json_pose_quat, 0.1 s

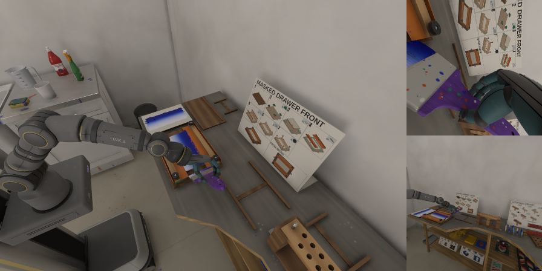R 630 -292 141, 9 -55 -83, 99 0 11, 27, tips 13 20 104, 18 59 105, 4 60 105. Base. Camera 478 -609 703, 28 65 -71, 89 -45 -5
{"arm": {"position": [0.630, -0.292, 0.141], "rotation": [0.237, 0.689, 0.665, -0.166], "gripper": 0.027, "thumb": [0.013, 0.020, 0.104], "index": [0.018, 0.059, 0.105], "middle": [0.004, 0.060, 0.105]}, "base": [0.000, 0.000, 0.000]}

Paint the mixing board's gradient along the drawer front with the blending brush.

{"arm": {"position": [0.630, -0.298, 0.178], "rotation": [0.238, 0.689, 0.664, -0.166], "gripper": 0.012, "thumb": [0.016, 0.048, 0.093], "index": [0.017, 0.041, 0.099], "middle": [0.004, 0.051, 0.102]}}
